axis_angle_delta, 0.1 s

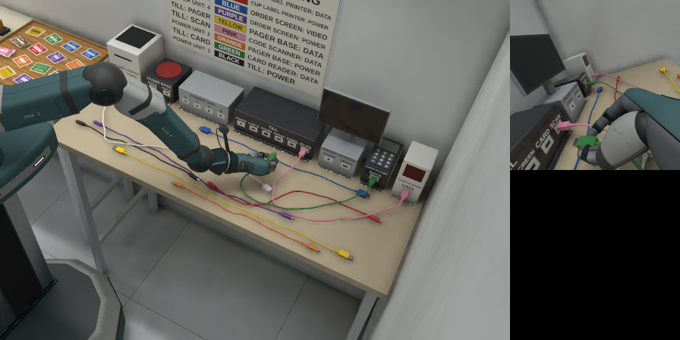R 595 546 909, 11 88 -46, 99 -12 0, 6, tips 15 31 124, 16 59 125, 7 44 67. Base. Camera 1001 -458 2039, -28 61 -74, 88 47 6

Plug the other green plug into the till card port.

position: 1.7 3.1 -0.8; rotation: -0.81 0.07 0.59 2.6; gripper: 0.0; thumb: 0.0 0.9 -0.2; index: 0.1 -0.8 -0.2; middle: 0.0 0.0 -0.2
base: 0.0 0.0 0.0
